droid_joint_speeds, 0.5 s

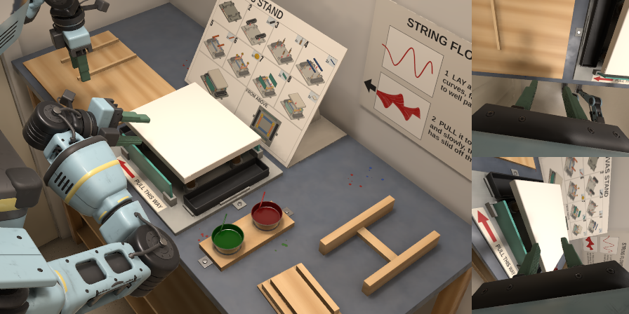R joints 79 -9 -74 104 -12 -111 -20, 482 112 155, 87 0 -50, 50 1 87, 42. L joints 112 66 -77 107 90 -98 34, 478 368 164, 1 0 -100, -13 -99 0, 50. Torso joints 401. Base. Camera 70 -777 995, 43 58 -69, 80 -60 -1

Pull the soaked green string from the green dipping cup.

[0.00, 0.00, 0.00, 0.00, 0.00, 0.01, 0.00, 0.62, 0.00, -0.01, 0.00, -0.01, 0.00, 0.00, 0.00, 0.55, 0.000, 0.061, -0.080, 0.000]
